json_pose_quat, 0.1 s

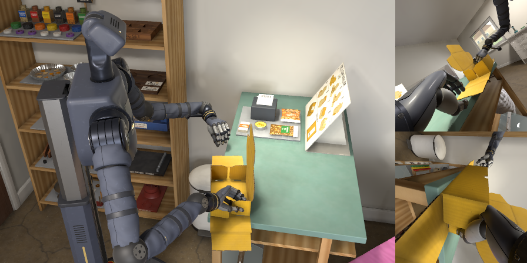R 482 -147 876, 82 -10 -56, 12 99 1, 0, tips 11 39 124, 22 51 126, 4 50 123, -12 50 120, -28 50 110. L 475 279 880, 13 -70 -70, -20 68 -71, 20, tips 15 -30 124, 21 -64 125, 4 -64 125, -12 -65 122, -28 -67 109. Base. Camera 208 -1282 1951, 9 84 -54, 99 -12 -2
{"right": {"position": [0.482, -0.147, 0.876], "rotation": [0.467, 0.055, 0.882, -0.025], "gripper": 0.000, "thumb": [0.011, 0.039, 0.124], "index": [0.022, 0.051, 0.126], "middle": [0.004, 0.050, 0.123], "ring": [-0.012, 0.050, 0.120], "little": [-0.028, 0.050, 0.110]}, "left": {"position": [0.475, 0.279, 0.880], "rotation": [0.022, -0.121, 0.915, -0.384], "gripper": 0.020, "thumb": [0.015, -0.030, 0.124], "index": [0.021, -0.064, 0.125], "middle": [0.004, -0.064, 0.125], "ring": [-0.012, -0.065, 0.122], "little": [-0.028, -0.067, 0.109]}, "base": [0.000, 0.000, 0.000]}

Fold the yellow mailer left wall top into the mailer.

{"right": {"position": [0.482, -0.149, 0.861], "rotation": [0.472, 0.053, 0.880, -0.025], "gripper": 0.001, "thumb": [0.020, 0.076, 0.103], "index": [0.018, 0.026, 0.114], "middle": [0.005, 0.043, 0.120], "ring": [-0.012, 0.048, 0.119], "little": [-0.026, 0.047, 0.109]}, "left": {"position": [0.465, 0.280, 0.843], "rotation": [0.070, -0.151, 0.896, -0.411], "index": [0.021, -0.065, 0.125], "little": [-0.027, -0.067, 0.109]}}
